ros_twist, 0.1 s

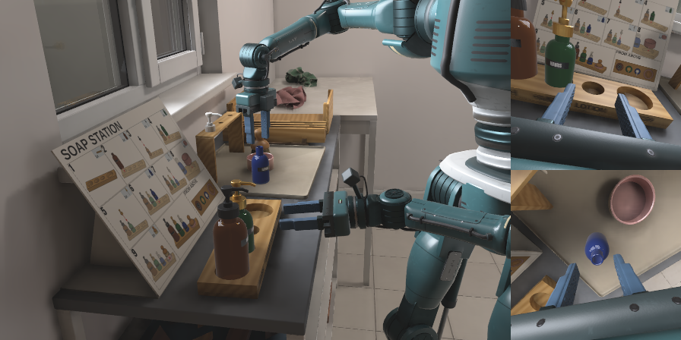R 346 -456 974, 0 -1 -100, -87 -49 0, 50. L 413 -119 902, 86 -50 -12, -50 -86 1, 58. Base. Camera 749 650 1315, -31 -88 -35, -94 35 -5

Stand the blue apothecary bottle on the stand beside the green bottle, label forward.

right_twist: {linear: {x: -0.002, y: 0.004, z: -0.026}, angular: {x: 0.00, y: 0.00, z: 0.00}}
right_gripper: {position: 0.046}
left_twist: {linear: {x: 0.000, y: 0.000, z: 0.000}, angular: {x: 0.00, y: 0.00, z: 0.00}}
left_gripper: {position: 0.058}
cmd_vel: {linear: {x: 0.000, y: 0.000}, angular: {z: 0.00}}
